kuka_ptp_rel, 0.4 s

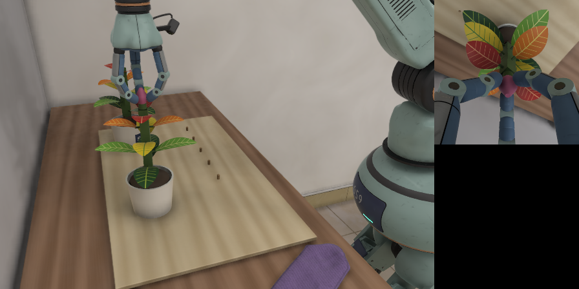R joints -2 29 65 -1 78 -102, 577 15 277, 1 -1 -100, -24 97 -1, 16, tips 0 -14 146, 14 9 146, -15 9 146. Torso joints 278. Base. Camera 496 677 499, -9 -89 -45, -100 10 0

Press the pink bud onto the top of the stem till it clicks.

GRIP(52.6)
SET_thumb({thumb_x 0.0, thumb_y -26.6, thumb_z 2.7})
SET_index({index_x 23.6, index_y 13.9, index_z 3.7})
SET_middle({middle_x -22.9, middle_y 13.4, middle_z 3.7})
